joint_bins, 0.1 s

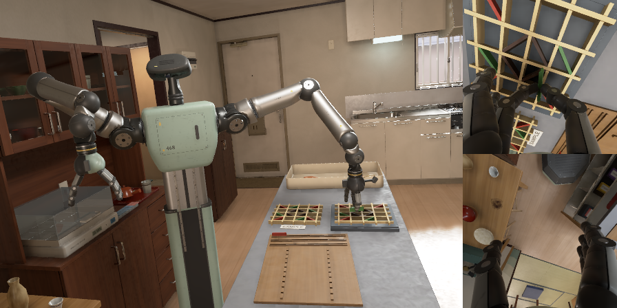R joints -23 134 31 120 -68 33 57, 445 -326 357, 0 0 -100, 0 100 0, 126, tips 0 -75 145, 23 74 147, 0 74 147, -23 74 147. L joints -26 112 -32 89 -38 18 -99, 276 694 78, -11 5 -99, 95 -28 -12, 0, tips 0 9 144, 23 -78 145, 0 -8 147, -23 -78 145. Torso joints 832. Base. Camera 1659 -128 687, -96 20 -20, 23 97 -11

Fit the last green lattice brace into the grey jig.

128 128 128 128 128 128 128 255 128 128 128 128 128 128 128 128 128 128 128 128 121 130 126 120 137 133 102 0 128 128 128 128 128 128 128 128 128 128 128 128 128 128 128 128
